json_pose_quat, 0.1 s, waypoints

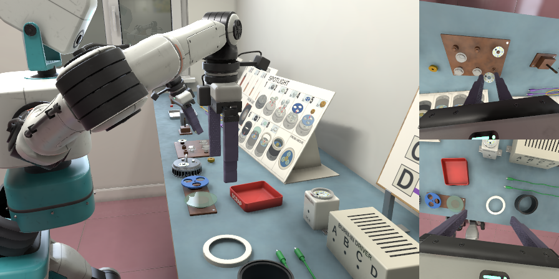R 379 -326 971, 0 0 -100, -20 -98 0, 128. L 557 311 850, 41 1 -91, -2 100 0, 32. Base. Camera 103 -953 1243, 35 88 -31, 93 -38 -2
{"right": {"position": [0.379, -0.326, 0.971], "rotation": [0.002, -0.995, 0.098, -0.001], "gripper": 0.128}, "left": {"position": [0.557, 0.311, 0.850], "rotation": [0.212, -0.010, 0.977, 0.003], "gripper": 0.032}, "base": [0.000, 0.000, 0.000]}

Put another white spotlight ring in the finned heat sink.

{"right": {"position": [0.380, -0.326, 0.971], "rotation": [0.000, -0.996, 0.093, 0.000]}, "left": {"position": [0.501, 0.215, 0.876], "rotation": [0.108, 0.288, 0.951, -0.030], "gripper": 0.024}}
